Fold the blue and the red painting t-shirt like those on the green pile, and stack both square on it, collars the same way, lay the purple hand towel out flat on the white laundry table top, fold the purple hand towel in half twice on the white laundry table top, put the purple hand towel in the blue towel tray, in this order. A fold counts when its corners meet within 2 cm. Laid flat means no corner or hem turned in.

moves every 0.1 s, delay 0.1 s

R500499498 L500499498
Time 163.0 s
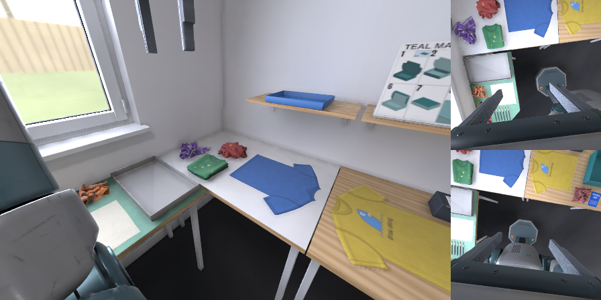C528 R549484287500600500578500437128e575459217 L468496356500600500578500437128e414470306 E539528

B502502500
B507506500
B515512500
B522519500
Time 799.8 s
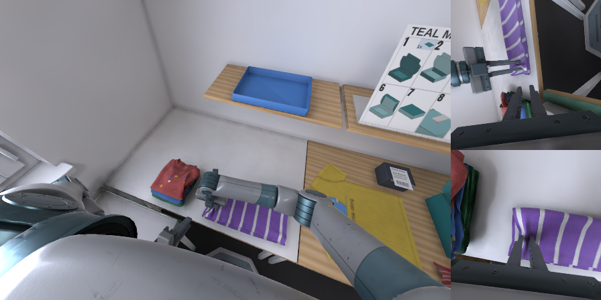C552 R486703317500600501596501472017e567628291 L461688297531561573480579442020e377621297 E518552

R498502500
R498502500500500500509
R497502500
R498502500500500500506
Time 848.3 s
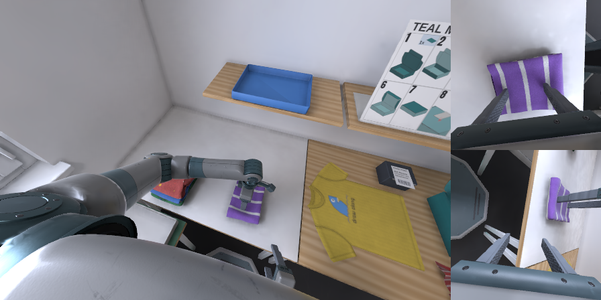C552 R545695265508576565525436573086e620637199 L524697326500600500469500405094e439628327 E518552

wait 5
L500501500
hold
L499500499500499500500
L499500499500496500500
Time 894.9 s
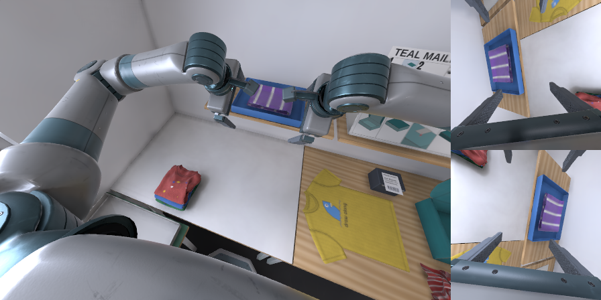C552 R557590349509580559527441576128e632551294 L510590365529580552473559424128e415562354 E518552

done
